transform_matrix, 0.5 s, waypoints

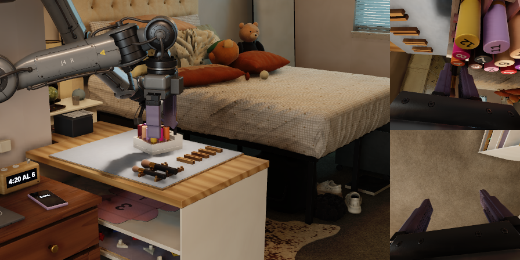R 500 7 1118, 0 0 -100, 0 100 0, 94. L 256 791 909, 41 56 -72, -81 59 0, 19. Base. Camera 928 -1193 1460, -27 93 -27, 96 28 0
right matrix: -1.000 0.000 0.000 0.500 0.000 1.000 0.000 0.007 0.000 0.000 -1.000 1.118; gripper: 0.094
left matrix: -0.423 -0.807 0.412 0.256 -0.577 0.590 0.565 0.791 -0.699 0.001 -0.715 0.909; gripper: 0.019
base: 0.000 0.000 0.000

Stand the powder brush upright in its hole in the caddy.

left matrix: -0.337 -0.855 0.394 0.244 -0.698 0.507 0.505 0.725 -0.632 -0.105 -0.768 0.934; gripper: 0.035
